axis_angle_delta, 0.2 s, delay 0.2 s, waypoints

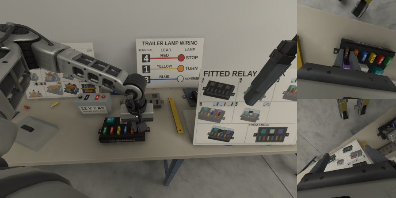R 308 -147 326, 0 0 -100, 0 100 0, 110. L 341 153 54, 0 0 -100, -39 92 0, 19. Base. Camera 118 29 449, 69 25 -68, 35 -94 0

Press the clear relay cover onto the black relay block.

right position: 0.0 0.0 0.0
left position: -0.8 2.3 3.9; rotation: 0.17 -0.66 0.73 0.1
base: 0.0 0.0 0.0
